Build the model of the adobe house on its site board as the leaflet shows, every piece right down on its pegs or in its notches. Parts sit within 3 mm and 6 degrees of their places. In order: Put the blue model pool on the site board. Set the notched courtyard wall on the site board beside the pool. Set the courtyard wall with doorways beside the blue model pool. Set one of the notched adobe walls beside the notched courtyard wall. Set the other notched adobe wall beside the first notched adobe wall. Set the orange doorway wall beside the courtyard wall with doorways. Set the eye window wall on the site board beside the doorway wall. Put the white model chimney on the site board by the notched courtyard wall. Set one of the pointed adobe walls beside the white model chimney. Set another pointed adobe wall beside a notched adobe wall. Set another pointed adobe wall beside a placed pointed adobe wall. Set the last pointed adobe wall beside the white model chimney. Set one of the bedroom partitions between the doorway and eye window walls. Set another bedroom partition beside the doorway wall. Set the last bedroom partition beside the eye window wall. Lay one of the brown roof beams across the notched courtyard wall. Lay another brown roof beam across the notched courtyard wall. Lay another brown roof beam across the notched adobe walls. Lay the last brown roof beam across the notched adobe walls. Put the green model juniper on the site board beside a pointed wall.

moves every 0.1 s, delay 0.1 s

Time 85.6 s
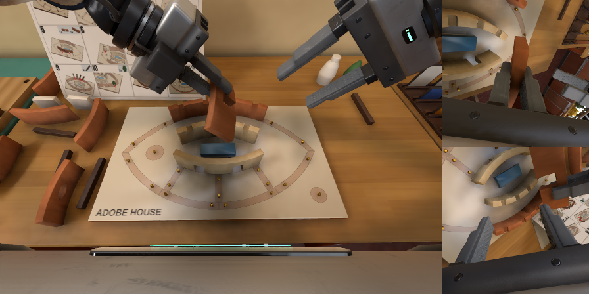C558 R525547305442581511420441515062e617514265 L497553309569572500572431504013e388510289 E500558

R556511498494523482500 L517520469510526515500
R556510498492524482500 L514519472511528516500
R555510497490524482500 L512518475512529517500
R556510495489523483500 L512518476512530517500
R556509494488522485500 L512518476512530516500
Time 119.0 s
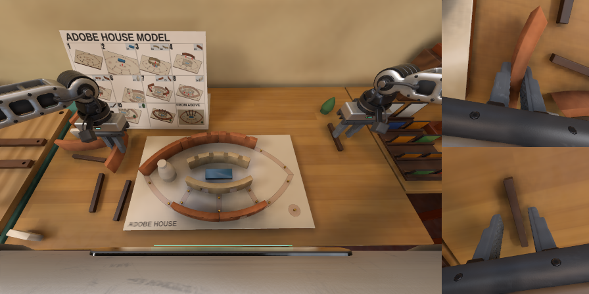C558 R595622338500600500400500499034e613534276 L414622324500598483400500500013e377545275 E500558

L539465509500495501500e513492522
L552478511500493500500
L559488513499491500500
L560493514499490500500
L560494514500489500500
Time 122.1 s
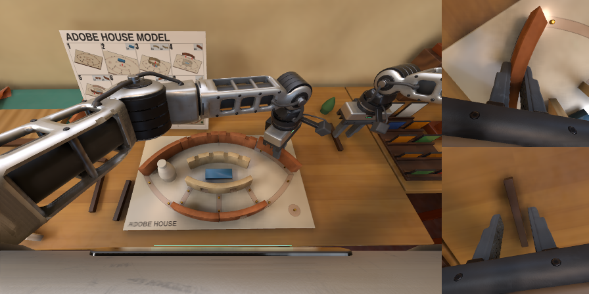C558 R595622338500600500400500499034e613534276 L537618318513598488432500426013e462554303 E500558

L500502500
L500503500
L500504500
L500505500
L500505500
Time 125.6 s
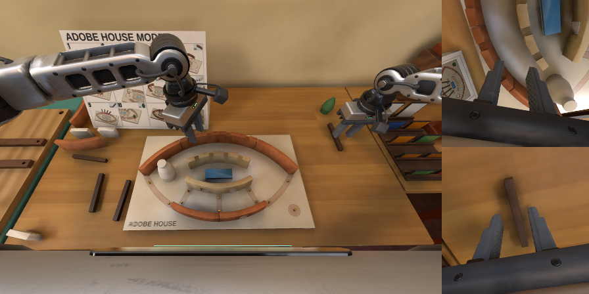C558 R595622338500600500400500499034e613534276 L477601323510599496459500409030e404546301 E500558

L438509505501488503500
L438509505500488503500
L438509505500489503500
L438509506500489503500
L438509506500489502500
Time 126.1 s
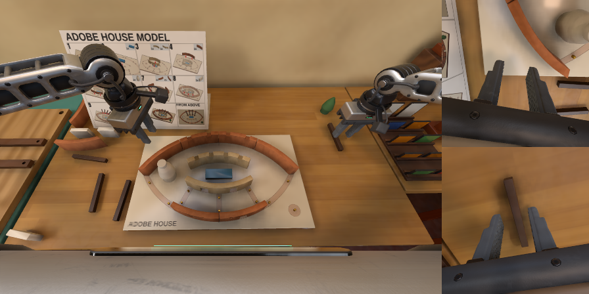C558 R595622338500600500400500499034e613534276 L443606326506600499481500402030e382543284 E500558

L438509505501489502500
L438509505501490503500
L439509505500491503500
L441508505500492502500
L446507504500494501500
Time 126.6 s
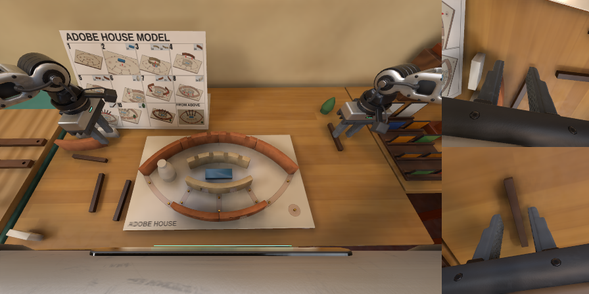C558 R595622338500600500400500499034e613534276 L405611330501600500503500400030e372540268 E500558

L454506503500495501500
L467505503500496501500
L480503502
L491501501
hold
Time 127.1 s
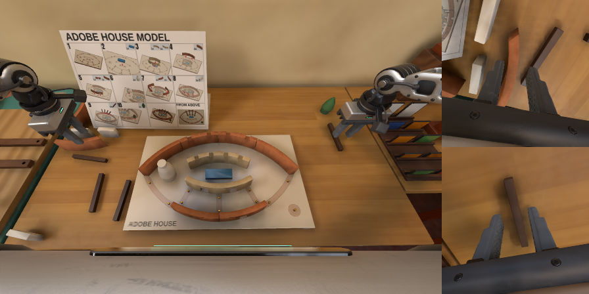C558 R595622338500600500400500499034e613534276 L386614331500600500510500400030e369539264 E500558

hold
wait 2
L494505499
L488511499
L484518498500499500500
L484522499
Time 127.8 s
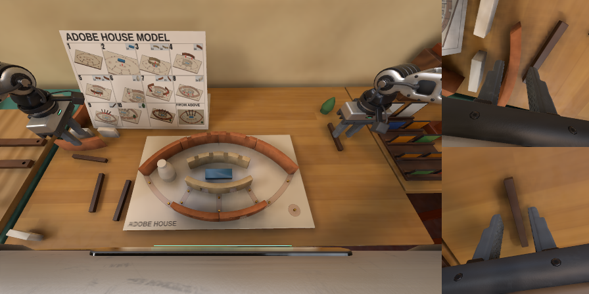C558 R595622338500600500400500499034e613534276 L383616331500600500510500400030e369540263 E500558

L489520499
L496515499
L499508500
L500502500500500501470
L500500500
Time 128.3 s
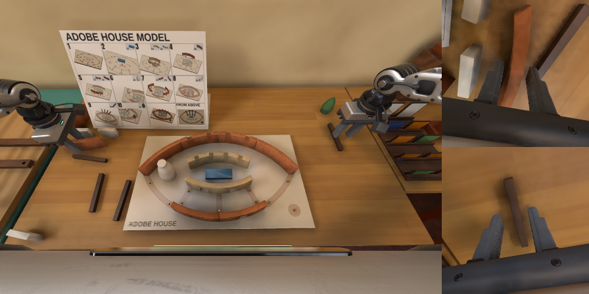C558 R595622338500600500400500499034e613534276 L378625330500600500510500401030e370542264 E500558

hold
hold
L500498500
L501489500
L504478500
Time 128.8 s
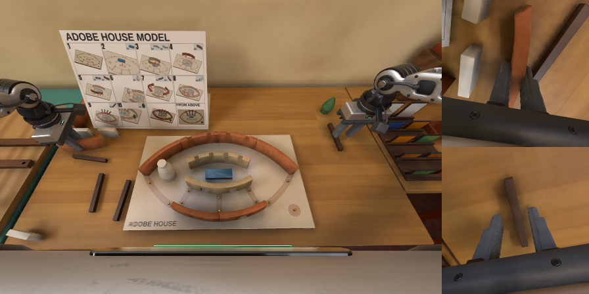C558 R595622338500600500400500499034e613534276 L378624330500600500510500401013e370542264 E500558

L519471500500499500500
L536470499500497500500
L550477499500496500500e502494508
L557486498500496499500
L559492498499495499500
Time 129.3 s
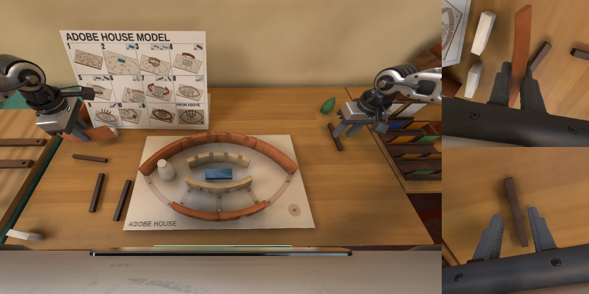C558 R595622338500600500400500499034e613534276 L396611330499600501515501401013e369538264 E500558

L560494499499494500500
L560493499500493500500
L560493498500493500500
L560494498500493499500
L560494498500493499500
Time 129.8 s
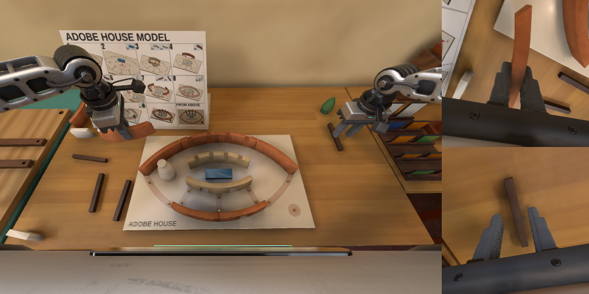C558 R595622338500600500400500499034e613534276 L426607329499600500525500403013e377542277 E500558

L559493496500492500500
L559493494500492500500e532505531
L559493490500492499500
L557493485500492499500
L556493481500492500500
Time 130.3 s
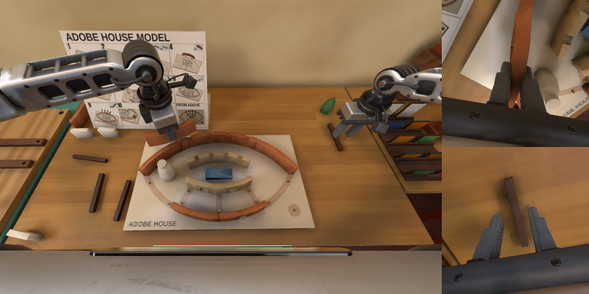C558 R595622338500600500400500499034e613534276 L459604326500600500539500408013e394547294 E500558

L555493478500492500500
L554494476500492500500
L554494475500492500500
L554493475500492499500
L554493475500492499500
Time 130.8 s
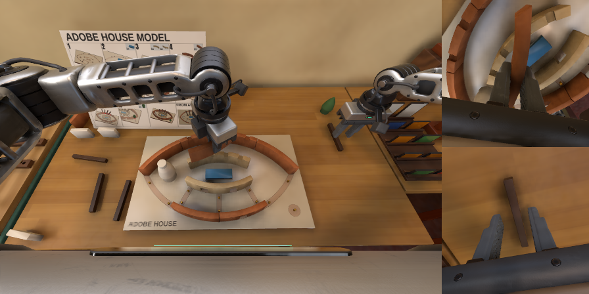C558 R595622338500600500400500499034e613534276 L493600312500600500554500416013e419551306 E500558

L554494475500493500500
L554494475500494500500
L555494475500494499500
L553497475500494499500
L549509476500495500500
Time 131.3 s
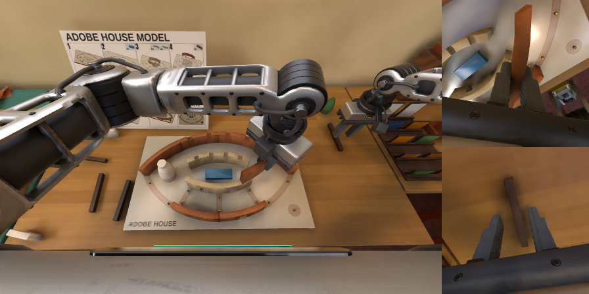C558 R595622338500600500400500499034e613534276 L523597298500600500565500424013e449551307 E500558

L543523480500495500500
L529535487
L513540494501498499500
L503534499
L500523500500500499500
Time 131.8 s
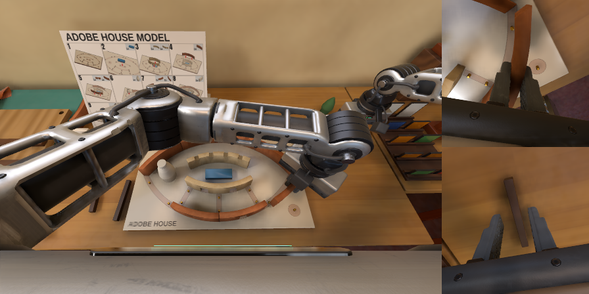C558 R595622338500600500400500499034e612534276 L539610290499600500570501428013e468556300 E500558

L499512501
hold
hold
hold
L497501501
L494502503500501501500
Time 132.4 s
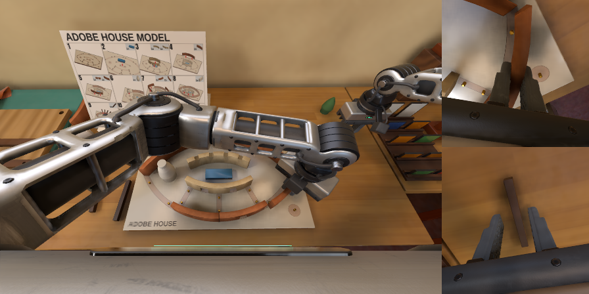C558 R595622338500600500400500499034e613534276 L539617290500600500570500428013e468559299 E500558

L493504503
L495504502
L498503501
L499503500
L500503500
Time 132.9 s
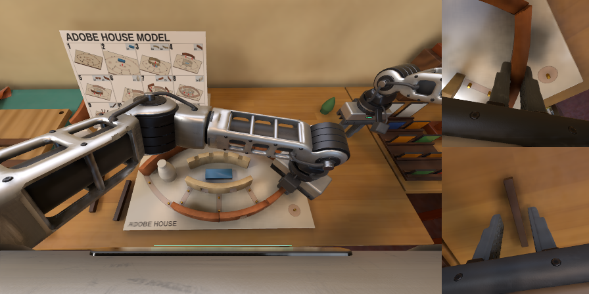C558 R595622338500600500400500499034e613534276 L537618291499600500569501428013e466559299 E500558

L500504500
L500505500
L500505500
L500505500
L500504500
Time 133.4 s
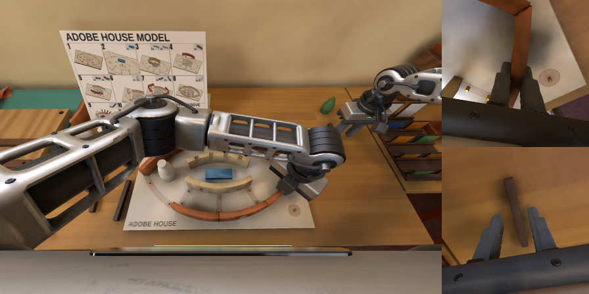C558 R595622338500600500400500499034e613534276 L537621291499600500569501428013e466560299 E500558

hold
hold
L500500500
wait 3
L500500500500500500514
L500500500500500500511
hold
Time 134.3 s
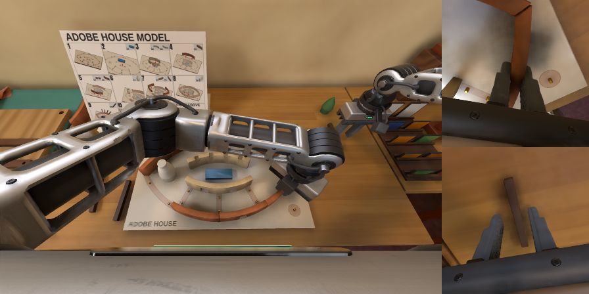C558 R595622338500600500400500499034e613534276 L537621291499600500569501428018e466561299 E500558

hold
L500496500
L500487500
L499473500
L498456501
